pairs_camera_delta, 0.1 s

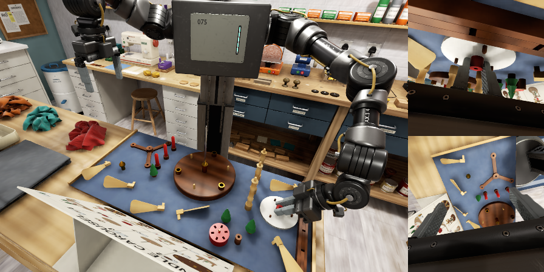R -305 -170 637, -3 81 59, 40 -53 75, 110. L 237 225 643, -61 45 66, -42 52 -74, 21. Camera 587, 3 -81 -59

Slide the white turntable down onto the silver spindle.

R: position x=+13 y=+28 z=+8 rotation rx=+1.1 ry=-3.1 rz=-4.2 | L: position x=+1 y=-24 z=-19 rotation rx=-0.1 ry=-0.1 rz=-0.1 grip=-11
